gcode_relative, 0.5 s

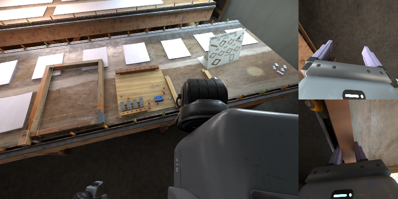R -213 -589 835, 0 0 -100, 34 -94 0, 38. L 463 128 783, 0 0 -100, 0 100 0, 94. Base. Head -83 60. Camera 168 -66 1654, 6 -49 -87, -99 -12 0

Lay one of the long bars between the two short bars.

T1 G91 G1 X-3.5 Y-1.6 Z-7.3 A0.1 B-1.0 C0.0 S24.8
